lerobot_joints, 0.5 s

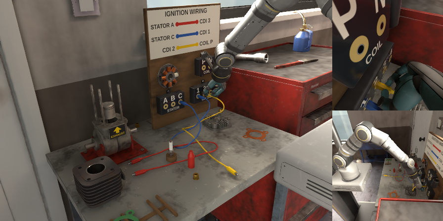R joints 9 43 9 95 -58 24 153, 610 -48 85, 54 35 -77, 1 -91 -41, 1, tips 15 30 90, 15 48 93, 6 38 53. Torso joints 585. Base. Camera -74 629 440, 75 -53 -39, -59 -81 -5
{"j1.pos": 8.9, "j2.pos": 43.5, "j3.pos": 9.0, "j4.pos": 94.8, "j5.pos": -57.7, "j6.pos": 24.2, "j7.pos": 152.8, "grip.pos": 1, "thumb_x.pos": 14.6, "thumb_y.pos": 29.6, "thumb_z.pos": 90.0, "index_x.pos": 15.4, "index_y.pos": 47.9, "index_z.pos": 92.6, "middle_x.pos": 5.5, "middle_y.pos": 37.6, "middle_z.pos": 52.6, "t1.pos": 584.9, "forward.pos": 0.0, "left.pos": 0.0, "turn_left.pos": 0.0}

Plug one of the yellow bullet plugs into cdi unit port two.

{"j1.pos": 8.9, "j2.pos": 43.5, "j3.pos": 9.1, "j4.pos": 94.6, "j5.pos": -57.5, "j6.pos": 24.4, "j7.pos": 152.6, "grip.pos": 8, "thumb_x.pos": 14.6, "thumb_y.pos": 24.9, "thumb_z.pos": 90.3, "index_x.pos": 14.7, "index_y.pos": 51.3, "index_z.pos": 92.4, "middle_x.pos": 5.5, "middle_y.pos": 37.7, "middle_z.pos": 52.5, "t1.pos": 584.9, "forward.pos": -0.2, "left.pos": 0.0, "turn_left.pos": 0.0}
